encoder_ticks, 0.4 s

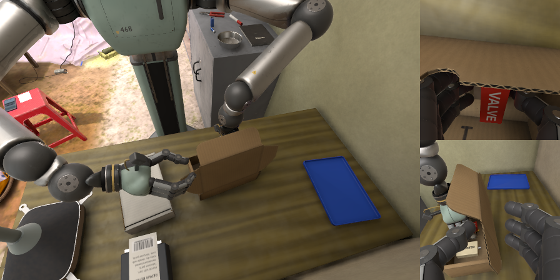R joints 76 38 -85 86 -28 37 151, 603 38 237, -2 95 -31, 100 2 0, 36, tips 0 -27 145, 23 26 147, 0 26 146, -23 26 147. L joints 92 41 -116 110 -61 -16 74, 507 201 24, 18 -1 -98, -13 99 -4, 40, tips 0 30 145, 23 -28 147, 0 -27 147, -23 -27 147. Torso joints 736. Base. Camera 814 38 674, -54 16 -82, 25 97 2
2910,2477,1081,3022,1732,2463,3762,36,0,-27,145,23,26,147,0,26,146,-23,26,147,3097,2517,727,3300,1352,1867,2888,40,0,30,145,23,-28,147,0,-27,147,-23,-27,147,736,0,0,2048

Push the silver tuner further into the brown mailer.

2910,2477,1081,3021,1732,2464,3762,36,0,-27,145,23,26,147,0,26,146,-23,26,147,3096,2515,726,3300,1351,1864,2890,23,0,18,142,23,-25,146,0,-20,146,-23,-20,146,736,0,0,2048
